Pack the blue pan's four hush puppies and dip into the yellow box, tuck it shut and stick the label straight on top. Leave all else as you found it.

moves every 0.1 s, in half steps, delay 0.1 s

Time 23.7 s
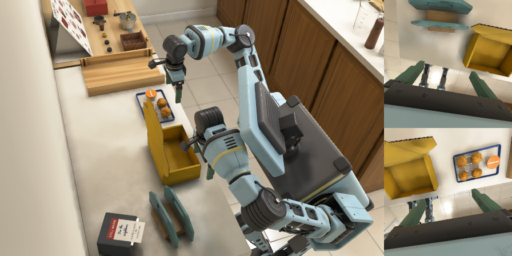C546 R500762557499600500464500593110e564722597 L528764465501600500464500593110e567730402

hold
R500494500 L500494500e496504500
R502482500e494496508 L502480500e488506503
R502466502e491488512 L502464502e486498505
R500452502e492474510 L500454502e490488508
R500444500500500502500e496464502 L500446500e495478512
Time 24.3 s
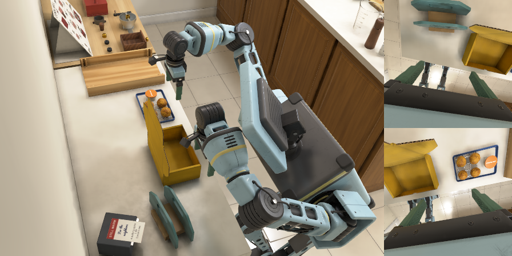C546 R500757557499600500464500593110e563721598 L529758465500600500464500593110e565731403

R500452498e498466502 L500452498e496476510
R500458500e498466502 L500458500500500502500e498476506
R500460500e498464500 L500460500e498474506
R500462500e498464500 L500462500e498472508
R498464500e496466500 L500466500e498476508
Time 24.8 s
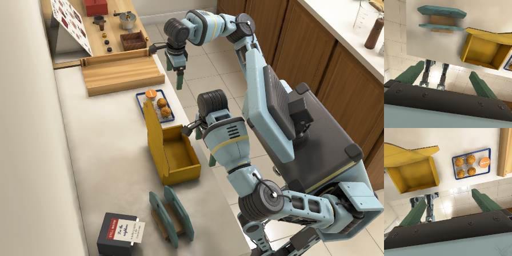C546 R500744557498600500464499593110e562711598 L529745465500600500464500593110e564724405

R498474500500500498500e494470502 L498474500500500498500e496480504
R498490500e494486504 L498490500
L498500498
hold
hold
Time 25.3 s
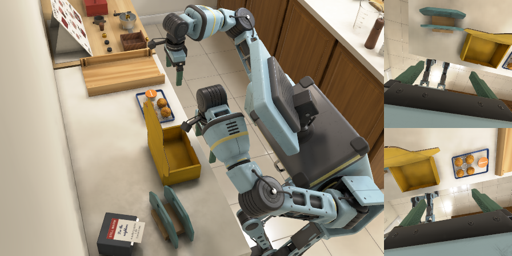C546 R499740557500600500464500593110e561706599 L528742465501600500464500593110e564721406

hold
hold
B499498500
B497494500
B494489500
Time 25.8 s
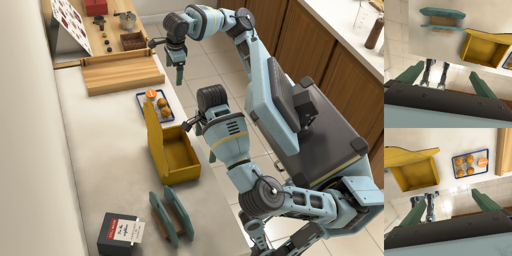C546 R500740557499600500464500593110e561706599 L528742465501600500464500593110e564720406

B492485500
B490481500
B488477499
B486473499
B484470499
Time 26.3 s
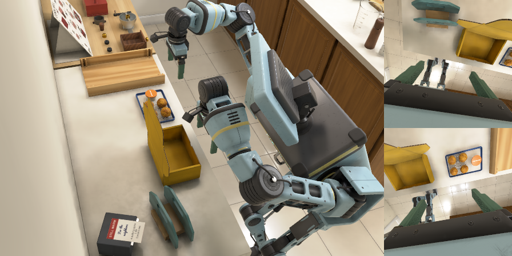C546 R501740568499600500464499593110e562706609 L530742476501600500464500593110e565720416

B483468500
B482466500
B481464500
B481463499
B480462499
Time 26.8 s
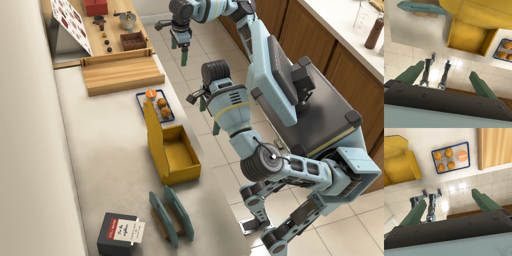C546 R504740589499600500464500593110e565706629 L532741497501600500464500593110e567720436

B480462499
B480462500
B481463500
B482464499
B482466499
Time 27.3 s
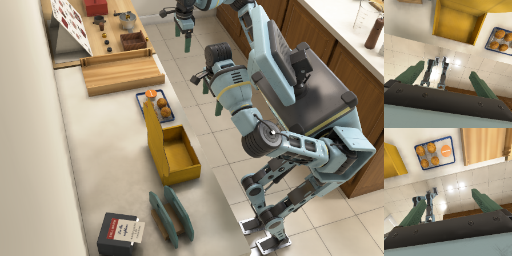C546 R507740612499600500465500594110e568706652 L535741520501600500465500594110e570720459

B483469499
B485472500
B487475500
L498500498 B489478500
B491482499
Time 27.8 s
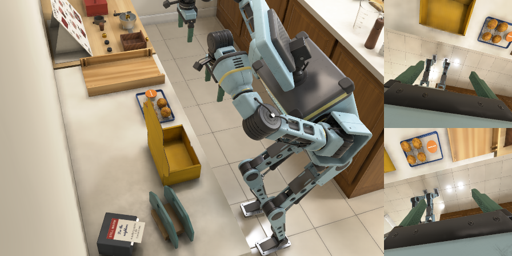C546 R509740630499600500465500594110e571706670 L537741538501600500465500594110e572720477

R500500498 B493486500
B495490500
hold
hold
hold
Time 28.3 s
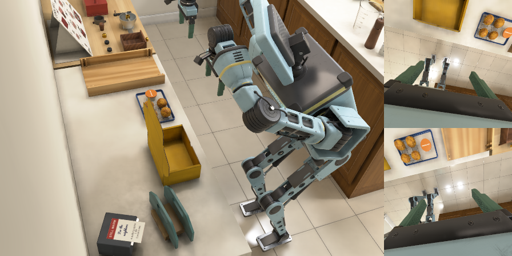C546 R510740636499600500465500594110e571706678 L538741545501600500465500594110e573720485

hold
hold
hold
E508503
E532509
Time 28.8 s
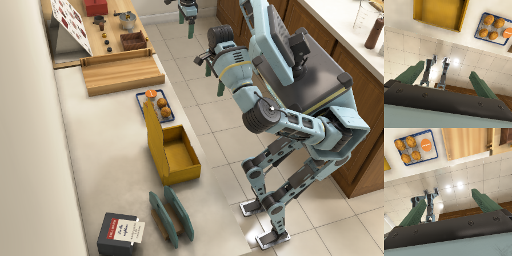C546 R510740636499600500465500594110e571706677 L538741544501600500465500594110e573720485

E561518
E582524
E583525
E561519
hold
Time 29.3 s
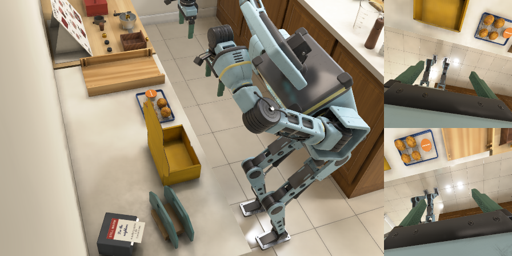C546 R510740636499600500465500594110e571706677 L538741544501600500465500594110e573720485

hold
hold
hold
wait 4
L501500503503500499500
L502500507505502498500
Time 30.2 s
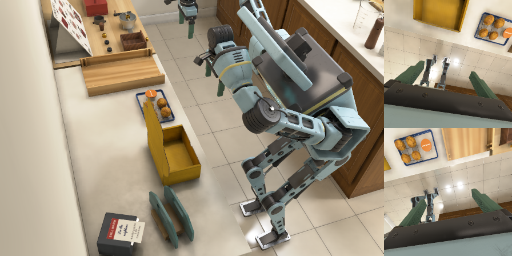C546 R510740636499600500465500594110e571706677 L538741544501600500465500594110e573720485

L505500510509502499500e503496493
L507502515511502498500e504496491
L509500521515502495500e503498493
L510500525519502494500e502500490
L511496528522502493500e502500488
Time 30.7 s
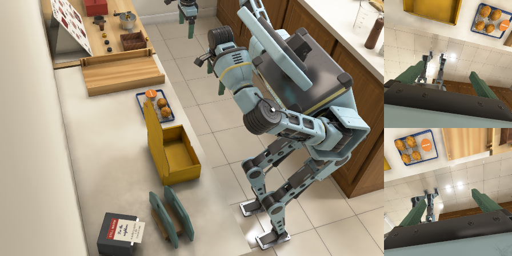C546 R510740636499600500465500594110e571706677 L540741548504599511467491594110e573720483

L516494532524504492500e503502486
L518490537529502492500e504500484
L519486539531502490500e504500482
L521480540535500487500e505500481
L522474543538498484500e506502479
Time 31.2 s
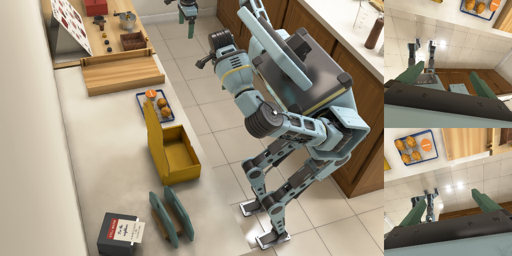C546 R510740636499600500465500594110e571706677 L544739558512593535467471590110e574720480

L524468545540498483500e506500479
L524460545543496482500e507500477
L522450543544492480500e507502475
L518442539544490478500e507506475
L515434535548488475500e511502472
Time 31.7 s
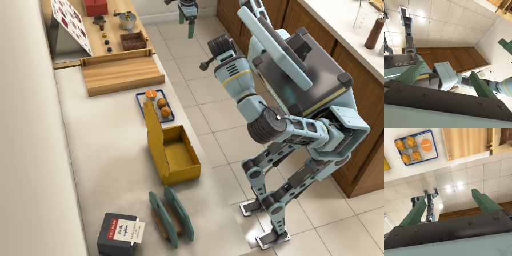C546 R510740636499600500465500594110e571705678 L550728570523570568456446571110e576720474

L506426530549484471500e511502472
L500418523550480470500e511502470
L488416515549478467500e511506470
L477414504549474465500e514504467
L463414495549470461500e514506467
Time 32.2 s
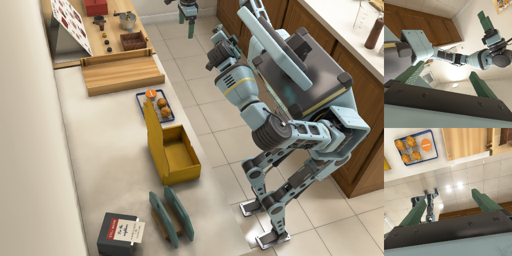C546 R510740636499600500465500594110e572705678 L550707576522527594429438534110e579720466

L451418484548468458500e516504468
L436426472545464455500e516504470
L426436459542462452500e516508468
L415450447540460449500e518504468
L407470435537458448500e518506468
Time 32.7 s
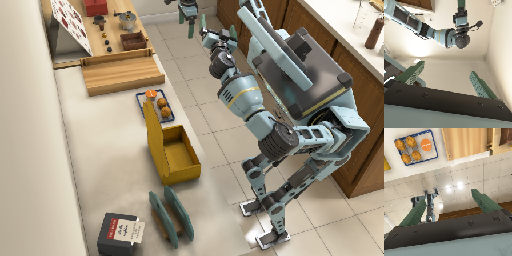C546 R510740636499600500465500594110e571706677 L536689571495486599407464490110e583721458

L403490427532456444500e520504469
L408510425528456442500e519506471
L426522436521458450500e517502477
L442534449513462454500e515498484
L457546456507466453500e513496488
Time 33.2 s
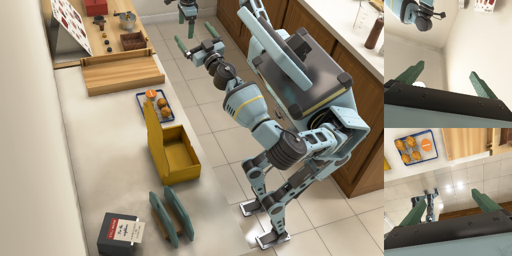C546 R510740636499600500465500594110e571706677 L511688551443477579418523448110e588722450

L468566460497470450500e513496488
L480578463493474450500e515492489
L494590464490478447500e515492489
L510598467486480446500e515492489
L508594439497478439500e518502479
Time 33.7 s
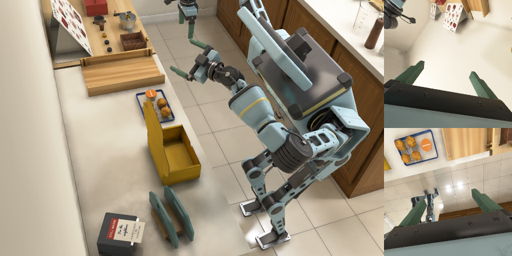C546 R510740636499600500465500594110e571706677 L505708541422512562452551429110e592721447

L493580382525468428500e531524458
L487572341548458422500e540540445
L500568335557456423500e548546441
L519568353556458425500e547546447
L535566372552462430500
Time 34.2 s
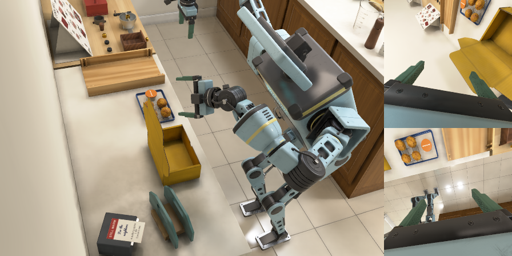C546 R510740636499600500465500594110e571706677 L505727510425545548512581443110e601728436

L545560386551466434500
L553552398549472437500
L560544409548476441500
L564536421544478446500
L564528432540480451500
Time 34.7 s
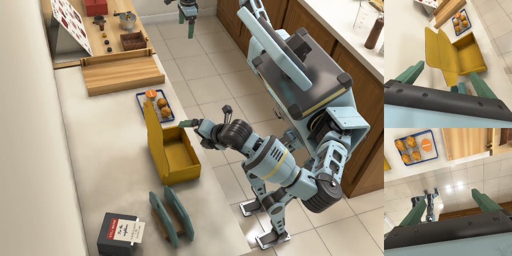C546 R510740636499600500465500594110e571706677 L519743478446563556575566498110e614739424

L562520442538484455500
L560514448536486460500
L558510453532490465500
L555504461529492468500
L549502465526492471500
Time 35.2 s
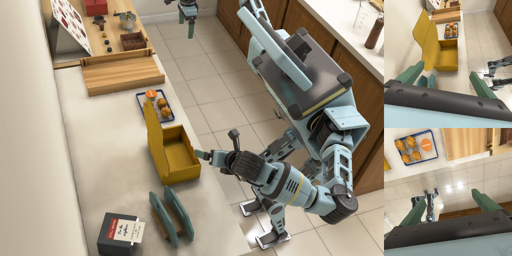C546 R510740636499600500465500594110e571706677 L536748463461560570592529526110e627745419

L544500469524494477500
L540498474520496480500
L533498480516498485500
L527496485513498488500
L521498489510498491500
